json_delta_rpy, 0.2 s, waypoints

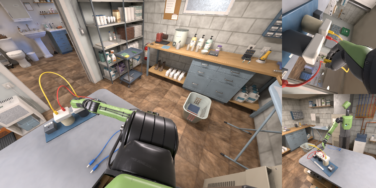R 631 -450 177, 64 -73 -23, 76 64 9, 9, tips 14 35 124, 23 59 125, 6 59 125, -10 43 56. Base. Head -77 44. Camera 68 -81 696, 16 -70 -69, -98 -22 0

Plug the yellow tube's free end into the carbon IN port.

{"arm": {"position": {"x": -0.1, "y": 0.7, "z": -8.2}, "rotation": {"roll": 0.0, "pitch": 0.0, "yaw": 0.2}, "grip": 0.00, "thumb": {"thumb_x": 3.5, "thumb_y": 27.2, "thumb_z": -11.6}, "index": {"index_x": -1.0, "index_y": -13.7, "index_z": -5.6}, "middle": {"middle_x": -0.5, "middle_y": -13.7, "middle_z": -6.7}, "ring": {"ring_x": 0.0, "ring_y": -0.8, "ring_z": 0.5}}}
